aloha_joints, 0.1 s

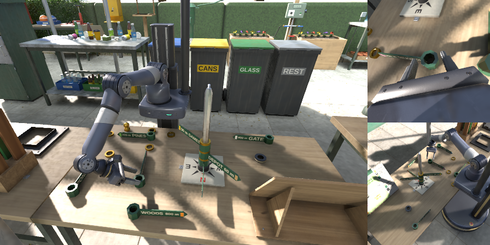R joints 13 86 38 34 94 38, 582 12 54, -39 66 -64, 87 50 -1, 61. Torso joints 439. Base. Camera 1164 308 729, -84 -11 -54, -13 99 0
[0.220, 1.497, 0.669, 0.601, 1.642, 0.668, 0.56, 0.439, 0.000, 0.000, 0.000]

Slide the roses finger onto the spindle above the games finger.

[0.217, 1.548, 0.642, 0.602, 1.619, 0.655, 0.56, 0.439, 0.000, 0.000, 0.000]
